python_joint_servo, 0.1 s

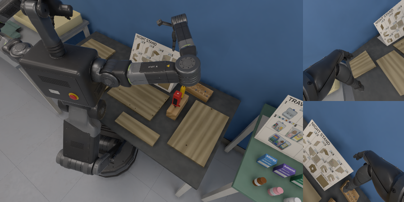R joints -1 104 9 109 91 -58 24, 436 -442 385, 0 0 -100, 100 0 0, 96, tips 15 -12 123, 23 106 124, 6 106 125, -10 40 67, -21 39 60. L joints 95 75 -58 128 92 -86 34, 366 264 449, 0 1 -100, -94 34 0, 96, tips 15 12 123, 21 -106 124, 4 -106 125, -13 -107 122, -28 -104 102. Torso joints 325. Base. Camera -455 -528 1050, 55 14 -83, 26 -97 0
right.servo_j([-0.016, 1.810, 0.160, 1.897, 1.585, -1.005, 0.422])
right.gripper.move(0.096)
right.move_thumb(0.015, -0.012, 0.123)
right.move_index(0.023, 0.106, 0.124)
right.move_middle(0.006, 0.106, 0.125)
right.move_ring(-0.010, 0.040, 0.067)
right.move_little(-0.021, 0.039, 0.060)
left.servo_j([1.657, 1.311, -1.019, 2.232, 1.604, -1.508, 0.596])
left.gripper.move(0.096)
left.move_thumb(0.015, 0.012, 0.123)
left.move_index(0.021, -0.106, 0.124)
left.move_middle(0.004, -0.106, 0.125)
left.move_ring(-0.013, -0.107, 0.122)
left.move_little(-0.028, -0.104, 0.102)
torso.move(0.325)
base.move(0.000, 0.000, 0.000)

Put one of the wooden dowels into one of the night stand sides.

right.servo_j([-0.006, 1.805, 0.155, 1.902, 1.580, -1.010, 0.425])
right.move_middle(0.005, 0.106, 0.125)
left.servo_j([1.655, 1.319, -1.016, 2.233, 1.609, -1.501, 0.593])
base.move(0.013, -0.013, 0.028)
